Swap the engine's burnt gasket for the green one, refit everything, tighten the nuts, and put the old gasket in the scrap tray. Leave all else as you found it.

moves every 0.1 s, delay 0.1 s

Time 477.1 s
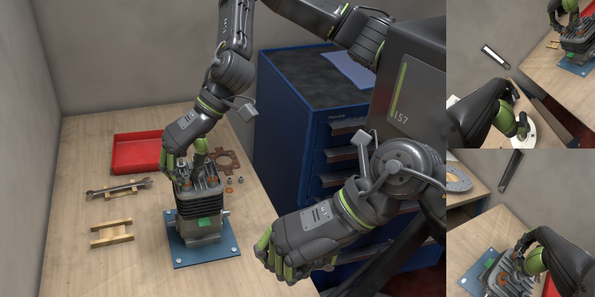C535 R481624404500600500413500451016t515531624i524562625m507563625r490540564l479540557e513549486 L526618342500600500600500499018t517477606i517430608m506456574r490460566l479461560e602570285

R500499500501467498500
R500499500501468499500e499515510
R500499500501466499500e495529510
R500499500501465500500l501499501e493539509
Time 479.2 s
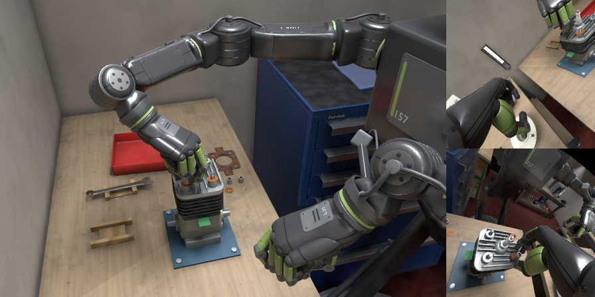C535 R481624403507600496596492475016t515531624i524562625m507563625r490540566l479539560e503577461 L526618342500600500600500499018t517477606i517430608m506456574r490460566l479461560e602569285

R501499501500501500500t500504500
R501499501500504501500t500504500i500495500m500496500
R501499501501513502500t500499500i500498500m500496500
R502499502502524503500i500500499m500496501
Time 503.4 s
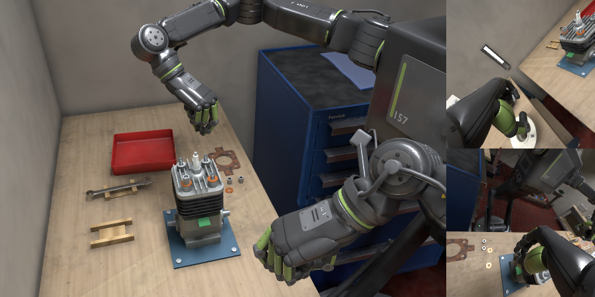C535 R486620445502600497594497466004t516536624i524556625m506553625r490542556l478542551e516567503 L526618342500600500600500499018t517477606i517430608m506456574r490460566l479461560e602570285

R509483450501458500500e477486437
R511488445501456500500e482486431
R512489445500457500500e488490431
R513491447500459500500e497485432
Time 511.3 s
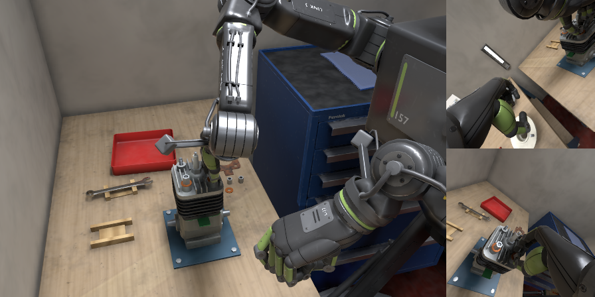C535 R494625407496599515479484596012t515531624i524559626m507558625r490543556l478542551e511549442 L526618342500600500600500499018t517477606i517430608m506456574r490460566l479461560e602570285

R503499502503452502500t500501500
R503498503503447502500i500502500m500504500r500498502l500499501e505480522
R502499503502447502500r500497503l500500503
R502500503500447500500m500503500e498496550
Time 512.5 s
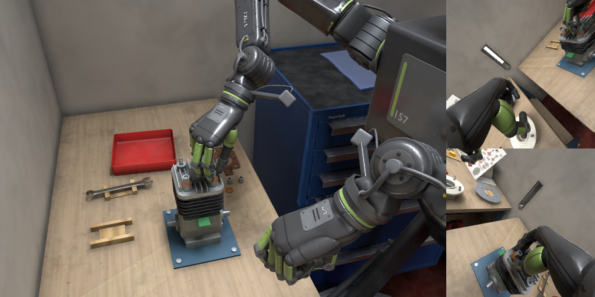C535 R494624408491599490434487426016t515532624i523563626m506562625r490540564l478540557e520546499 L526617342500600500600500499018t517477606i517430608m506456574r490460566l479461560e602570284

R499499500502483498500e505489497
R500499500502483499500l500500501
R500499501502483499500
R499498501502483499500l500499501e496510504
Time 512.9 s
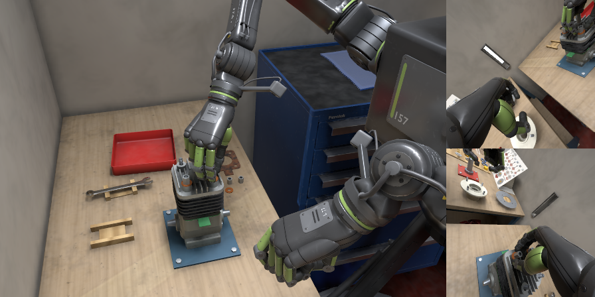C535 R494624407495600491455490411017t514531625i523563626m506562625r490540566l478540558e523542498 L526618342500600500600500499018t517477606i517430608m506456574r490460566l479461560e602570285

R500499500502482499500
R501500499502480500500e491532511
R501499500502480500500l501500501e490536508
R501499501503481500500e491530504
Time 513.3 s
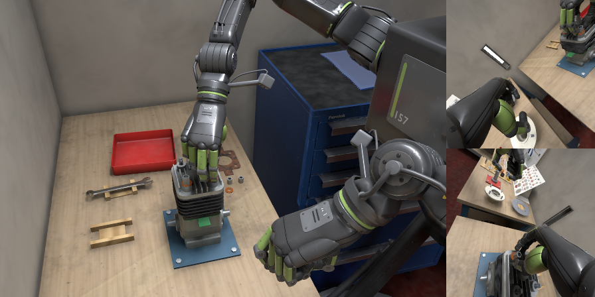C535 R493624407498600494481493402017t514531625i523563626m506562625r490540566l478539559e520550501 L526618342500600500600500499018t517477606i517430608m506456574r490460566l479461560e602570285

R501499500503479500500e490526498
R501499500504467500500e485528488
R501499499505455501500
R502499499504448502500
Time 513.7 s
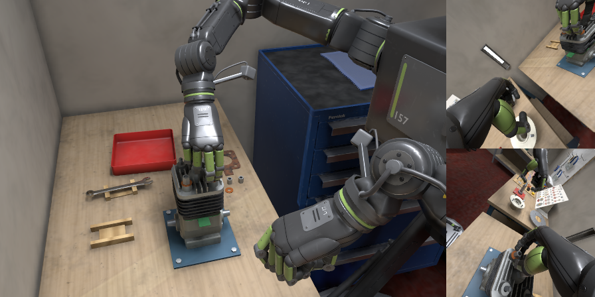C535 R493624408499600498515498401017t514531625i523563626m506562625r490540566l479539560e515563500 L526618342500600500600500499018t517477606i517430608m506456574r490460566l479461560e602570285

R502499499503446502500e481508460
R502499500502446502500
R502498500501446502500e486501454
R502499501501446500500
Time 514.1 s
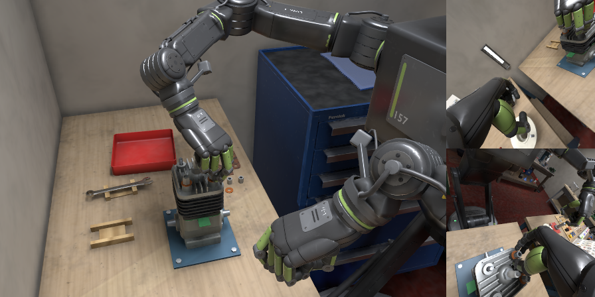C535 R493624407496600501581504441017t514531625i523563626m506562625r490540566l479539560e507567484 L525618342500600500600500499018t517477606i517430608m506456574r490460566l479461560e602570285

R501499501501446499500e493497454
R500499501501446498500
R499499501502448497500e498498457
R500500501503457497500e501492464
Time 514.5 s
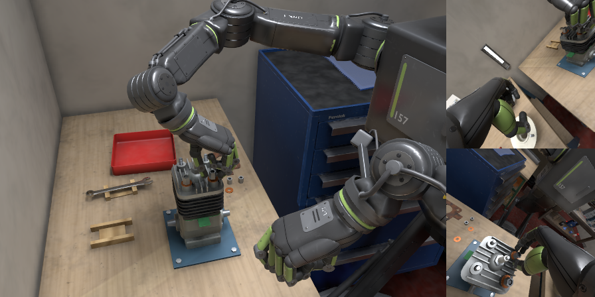C535 R494624407498600497596502529017t514531625i523563626m506562625r490540566l479539560e504567465 L526618342500600500600500499018t517477606i517430608m506456574r490460566l479461560e602570285

R500498501503468498500e503489474
R500498502501482499500
hold
R500499502500499500500
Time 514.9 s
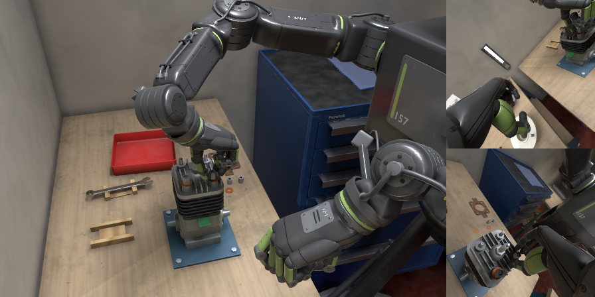C535 R494624406502600500577499564017t514531625i523563626m506562625r490540566l479539560e505564455 L526618342500600500600500499018t517477606i517430608m506456574r490460566l479461560e602570285

hold
Rt501507500i500494500m500495500
R501500501500501501500
R501499501500502501500t500507500i500493500m500495500
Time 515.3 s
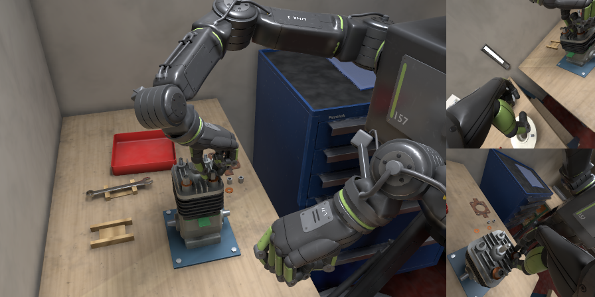C535 R494624407502600500576498565012t515533625i523560626m506560626r490540566l479539560e505564454 L526618342500600500600500499018t517477606i517430608m506456574r490460566l479461560e602570285

Rt500502499i500493499m500494500
R501499502500503500500t500506498i500497499m500498499
R501500502499511501500t501512496i499496498m500496498r500500498l500500498
R501500501498522502500t502518494i499495497m499495496r500500497e499500512
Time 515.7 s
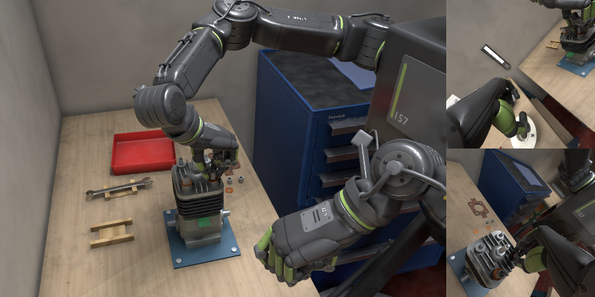C535 R494624407501600500580499560007t515535625i524556626m507557626r490540566l479539560e505564455 L526618342500600500600500499018t517477606i517430608m506456574r490460566l479461560e602570285

R502499501498536503500t503518494m499494497l500500497
R502499502499547504500i498493498m499494497r500500497e501498533
R503499502499552504500i498493498r500500497l501500498
R503498501500553503500l501501498e506496541
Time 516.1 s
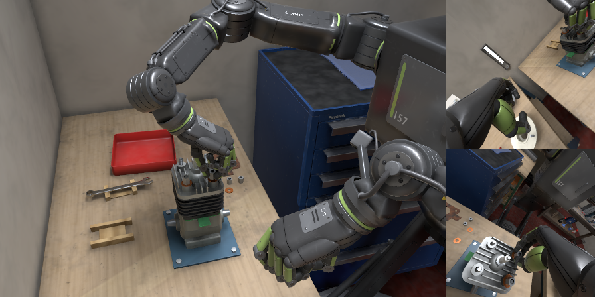C535 R493624407496600499600504506004t515537624i524556625m506556625r490540562l479539557e505564465 L526618342500600500600500499018t517477606i517430608m506456574r490460566l479461560e602570284

R502499501500553501500r500500497l501501498
R501499500499554500500e511495541
R501499501498554499500r500501497l500500498
R501499501497553498500e517494541
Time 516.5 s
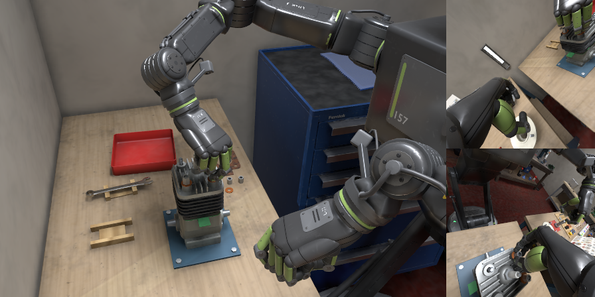C535 R493624407496600503572505431004t515537625i524556626m505556625r490540559l479540554e508562483 L526618342500600500600500499018t517477606i517430608m506456574r490460566l479461560e602570284

R501499501495550498500i498493497r500501498l500500498e519489535
R501499501495548499500
R501499500496539500500
R501499500496527500500i498492497r499501499l500501499
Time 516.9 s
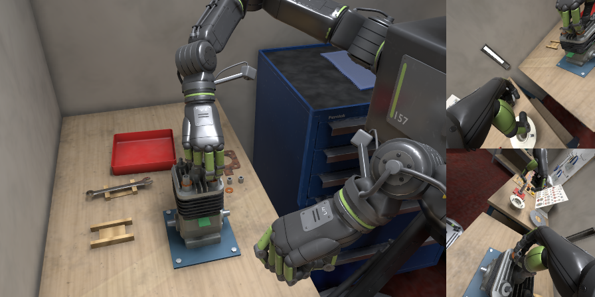C535 R493624408499600497507497400003t515538624i524556625m505557625r490541557l479540552e516557499 L526618342500600500600500499018t517477606i517430608m506456574r490460566l479461560e602570285

R501499500497520500500e508482502
R501499499498518501500
R500499499498517501500
R500499500497517501500e507476491
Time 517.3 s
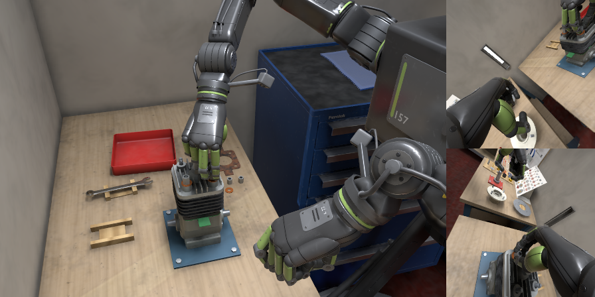C535 R493624408498600493476493403003t515538624i524556625m505556625r490542556l478541552e520549501 L526617342500600500600500499018t517477606i517430608m506456574r490460566l479461560e602570285

R500499500498517501500e505484494
R501499500498517501500e501500501
R501499500498518501500
R500499500498518501500e494523510
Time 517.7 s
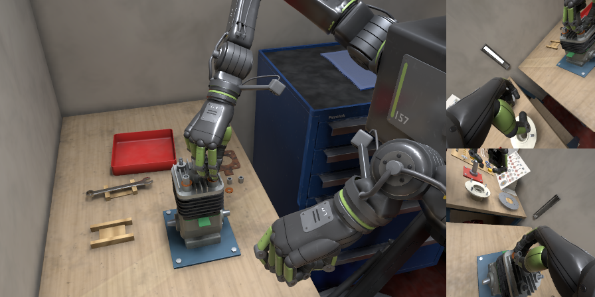C535 R494624408495599491453490412003t515538624i524556625m505556625r490542556l478541551e522543500 L526618342500600500600500499018t517477606i517430608m506456574r490460566l479461560e602570285

R500499500498518502500e493527509
R500499500498518502500e493523504
R500499500498523502500e490519496
R500499500498534504500
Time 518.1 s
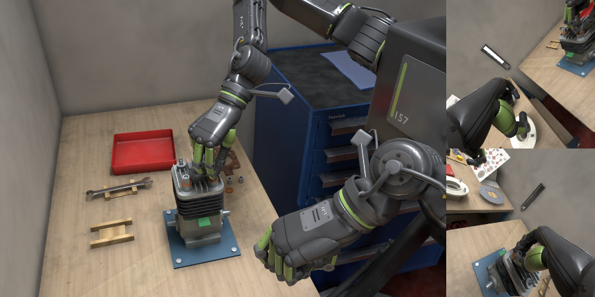C535 R494624408491599490431486428003t515538624i524556625m505556625r490542556l478541551e520553503 L526618342500600500600500499018t517477606i517430608m506456574r490460566l479461560e602570285

R500499499498543505500
R500499499498549505500t502514495i498490496r500501499
R499499498499553505500e477493424
R499499499500554504500e485492420
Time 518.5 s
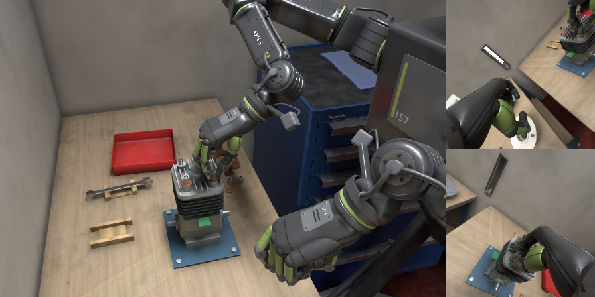C535 R495625407481598496403481486003t515538624i524556625m505556625r490542556l478541551e511555487 L526618342500600500600500499018t517477606i517430608m506456574r490460566l479461560e602570285

R499499499501554502500e494494427
R498499500502554500500t502516495i497493497e505485433
R498499501501554499500e512481441
R498498502499555499500e509492457
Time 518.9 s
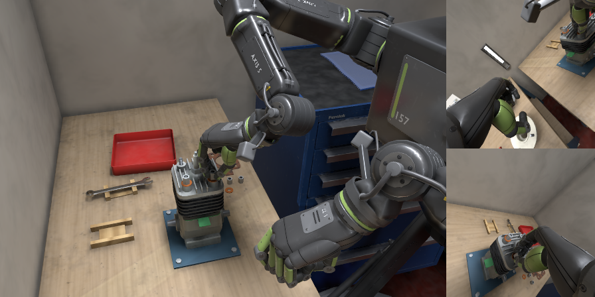C535 R495625406483598512423480560003t514537624i524555625m505556625r490543556l478541551e508550456 L526618342500600500600500499018t517477606i517430608m506456574r490460566l479461560e602570285

R498498503497553498500
R499499503497543498500
R500499504498531498500e500506491
R501499503499517499500e502500493
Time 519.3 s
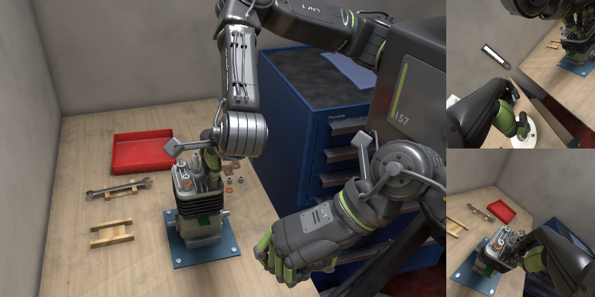C535 R494625406496599515480485597003t514537625i523555625m505556625r490543556l478541551e510551444 L526618342500600500600500499018t517477606i517430608m506456574r490460566l479461560e602570285

hold
Rt504516495m501495498
R501499503
Rt503512496i499494498m500496498
Rt501504499i500498499m500499499
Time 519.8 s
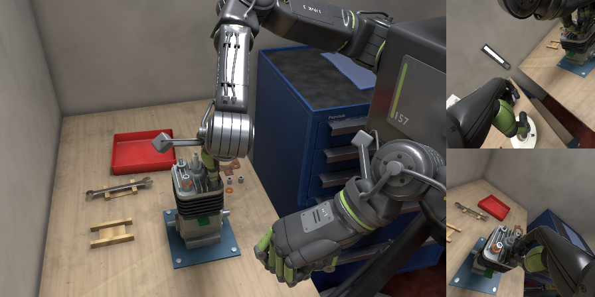C535 R494625406497599514489486598004t514537625i523555625m506556625r490543556l478541551e511551442 L526618342500600500600500499018t517477606i517430608m506456574r490460566l479461560e602570285

R501499503500499499500t500499500i500501500m499501500
Rt500497500i500503500m500503500
R501499502501497499500t500495500i500505500m499505500
R502499502502487500500t500495499i500507500m500507500r500500503l500499502
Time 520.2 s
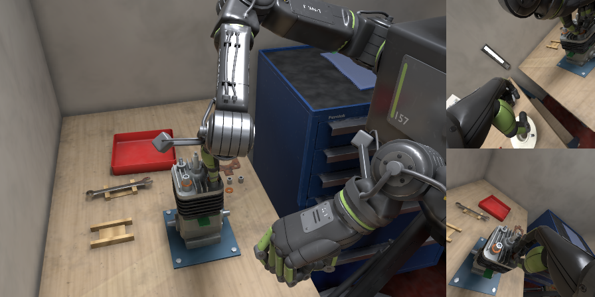C535 R494625406497599514487485598009t514534625i524557625m505558625r490543556l478541551e511551442 L526618342500600500600500499018t517477606i517430608m506456574r490460566l479461560e602570285

R502499501502475501500t501496499i500505500m501504500r500499504l500498505
R503499501503460501500t501499499i500502500r500498507l500499504e504485508
R503500502504449501500r500499504
R503499503502445502500t500501500r500501503l501500502e504481528
